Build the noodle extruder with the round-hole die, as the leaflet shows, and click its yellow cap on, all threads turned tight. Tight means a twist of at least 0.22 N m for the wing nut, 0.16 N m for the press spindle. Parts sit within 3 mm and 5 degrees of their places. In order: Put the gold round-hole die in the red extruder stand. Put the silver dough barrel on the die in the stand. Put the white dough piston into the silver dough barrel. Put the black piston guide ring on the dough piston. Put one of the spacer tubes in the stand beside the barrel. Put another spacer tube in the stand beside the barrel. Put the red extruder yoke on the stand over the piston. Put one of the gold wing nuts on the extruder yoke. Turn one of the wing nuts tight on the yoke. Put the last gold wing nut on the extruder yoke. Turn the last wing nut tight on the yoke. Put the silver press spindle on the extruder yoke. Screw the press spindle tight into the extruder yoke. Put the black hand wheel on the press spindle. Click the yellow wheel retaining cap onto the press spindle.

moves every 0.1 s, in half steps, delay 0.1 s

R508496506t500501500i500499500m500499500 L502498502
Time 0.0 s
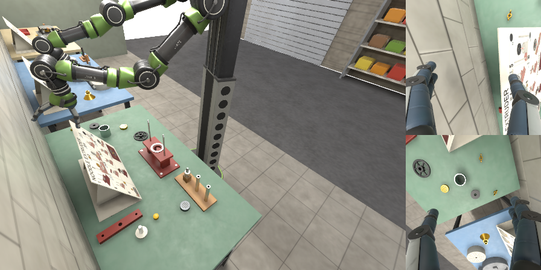C541 R339630483500600500406500465126t500425646i512574647m488574647e391544521 L353630411455588483582548530126t500575645i512426647m488426647e445585445

R502504506498506504500t500509500i500491500m500491500e494480502 L500492498496508500500
R490514506494514510500t500512500i500488500m500488500 L496480490488518500500
R486516506492516512500t500511500i500489500m500489500 L498472480480534500500
Rt500510499i500490499m500490499 L506472474474546496500
Rt500511500i500489500m500489500 L510480476476542494500
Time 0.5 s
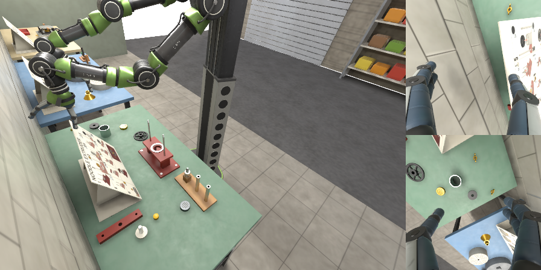C541 R336633483495600497404494472104t500438646i512560647m488560647e389538522 L352627407453586483586549511126t500575645i512426647m488426647e444585445

Rt500511500i500489500m500489500 L510488486
Ri500496500m500496500 L506494494494510498500
Rt500509500i500493500m500493500
R510500508t500502500i500497500m500497500
Rt500503500i500496500m500496500
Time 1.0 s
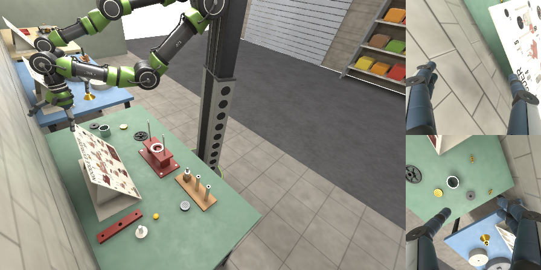C541 R335633483494600496404493473080t500452646i512548647m488548647e389538522 L353626405453586483588548498126t500575645i512426647m488426647e445585445

Rt500509500i500493500m500493500
R510502510t500501500i500498500m500498500
R508508514502504498500t500511499i500491500m500491500
R504518520500512500500t500497500i500501500m500501500
R492524526500520502500
R488536540498528504500t500494500e504570534
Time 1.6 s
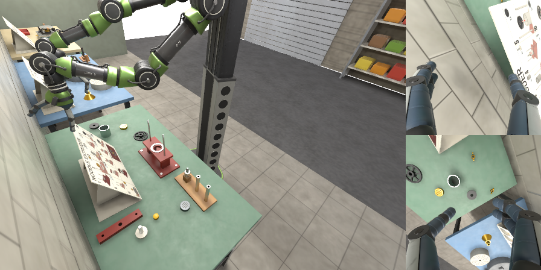C541 R335635485494600497403494477068t500458646i512543647m488543647e389542524 L353626405453586483588548498126t500575645i512426647m488426647e445585445

R490550554500534502500e514594546
R492556564500540502500
R498564576500546502500 L502498504
R506564584498550502500
R520566590498552500500
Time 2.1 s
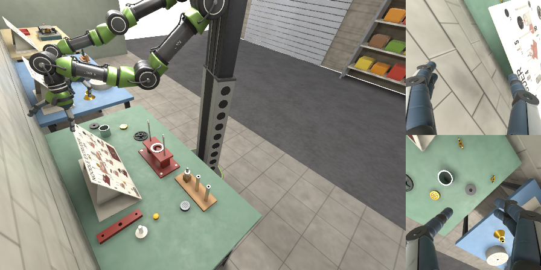C541 R332648497493600500400493505075t500453646i512545647m488545647e394565536 L353626405453586483588548498126t500575645i512426647m488426647e445585445

R530560592498552498500
R538554592498552498500
R548546588498550496500
R554538582498548496500
R558530572498542494500
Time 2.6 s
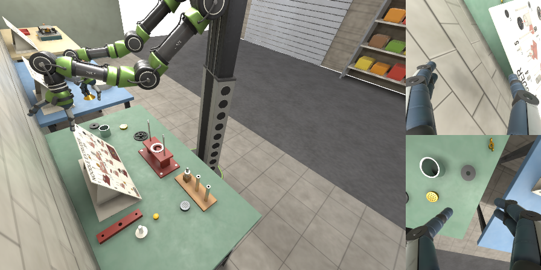C541 R339661517495600501410495543075t500453646i512545647m488545647e409588552 L353625406453586483588548498126t500575645i512426647m488426647e445585445

R558522562498536494500
R554516552498530494500
R544510540500524496500
R534506526500516496500
R520502514500510498500
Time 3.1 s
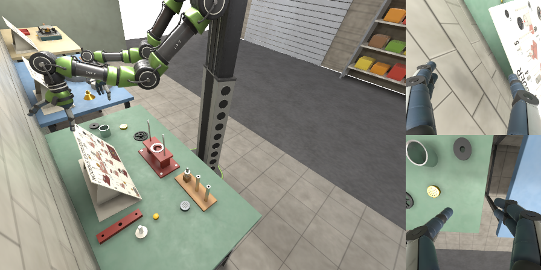C541 R350665529499600500423499564075t500453646i512545647m488545647e422598560 L353625406453586483588548498126t500575645i512426647m488426647e444585445

hold
R504498502
hold
hold
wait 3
R504498500
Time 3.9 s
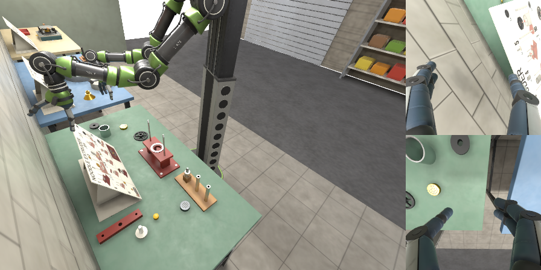C541 R352665530500600500425500567075t500453646i512545647m488545647e423599561 L353625406453586483588548498126t500575645i512426647m488426647e445585445

R504496500
hold
hold
hold
R514504518500512500500 L510498494494510496500
R526508538500526500500 L518496488490524492500
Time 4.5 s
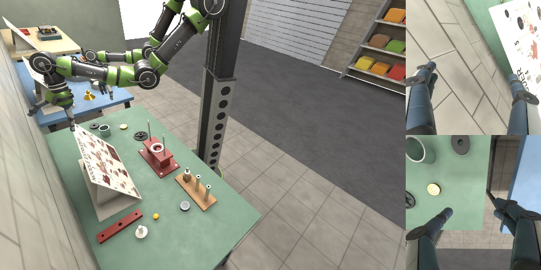C541 R352665531500600500427500568075t500453646i512545647m488545647e424599561 L353626405453587483588547496126t500575645i512426647m488426647e445585445

R542514562500544500500 L530494482484538486500
R550516578500554500500 L542494480480546482500
R556518586500560500500 L554496480480554476500
R556518584500560500500 L564498480480558472500
R550516572500554500500 L572500480484558468500
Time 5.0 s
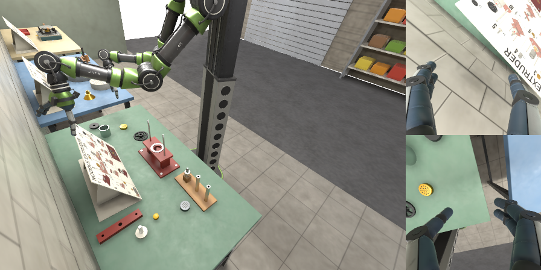C541 R362669547500600500458500591075t500453646i512545647m488545647e441606569 L363625401460591487586532460126t500575645i512426647m488426647e449588445

R538512556500542500500 L576502480486560466500
R524508534500526500500 L574502480488560466500
L570500478490562470500
L566500478490564472500
R502498502 L564498476492566474500
